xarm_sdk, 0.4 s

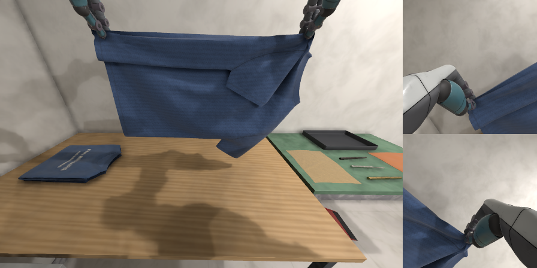R 758 -315 579, 57 -9 -82, 82 8 57, 0, tips 21 47 154, 30 64 155, 6 62 155. L 746 286 577, 57 0 -82, -82 -1 -57, 0, tips 23 -46 153, 30 -64 155, 6 -60 153. Base. Head 0 28. Camera 266 0 489, 88 0 -47, 0 -100 0
right.set_servo_cartesian([757.9, -314.8, 578.7, 145.2, 7.2, 91.0])
right.set_gripper_position(0)
right.move_thumb(21.2, 47.0, 154.3)
right.move_index(30.3, 63.8, 155.3)
right.move_middle(5.8, 61.5, 155.1)
left.set_servo_cartesian([746.5, 285.7, 577.1, -145.4, -0.2, -89.3])
left.set_gripper_position(0)
left.move_thumb(22.6, -45.8, 153.5)
left.move_index(30.3, -64.2, 155.4)
left.move_middle(5.8, -60.3, 152.9)
base.move(0.0, 0.0, 0.0)
head.move(-0.1, 28.0)

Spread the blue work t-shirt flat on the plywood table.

right.set_servo_cartesian([757.5, -315.5, 579.1, 145.3, 7.1, 90.8])
right.move_thumb(22.6, 65.4, 148.1)
right.move_index(29.2, 52.4, 151.0)
right.move_middle(6.5, 55.0, 151.6)
left.set_servo_cartesian([746.1, 285.5, 577.5, -145.3, -0.2, -89.3])
left.move_thumb(24.9, -76.4, 140.8)
left.move_index(28.7, -41.0, 145.0)
left.move_middle(6.9, -53.9, 148.9)
base.move(3.1, 11.6, -0.8)
